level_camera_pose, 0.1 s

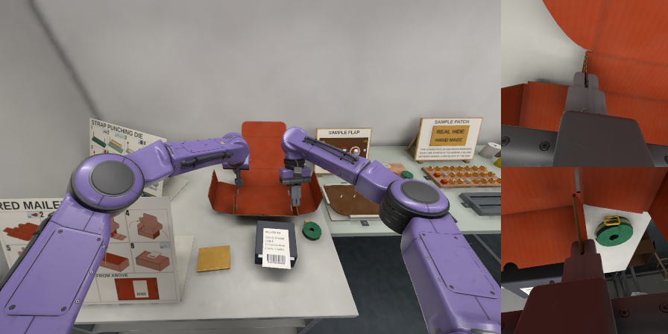R 156 537 412, 8 88 -47, 99 -3 10, 2. L -53 530 564, -2 88 47, 100 3 -2, 2. Base. Head -2 42. Camera 620, 0 67 74, 100 0 0
R539634353508588453599497510002 L487632391498588547600503498002 B500500500 E500500

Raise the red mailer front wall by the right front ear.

R539634353501585447600500503000 L489634389502590543600500494000
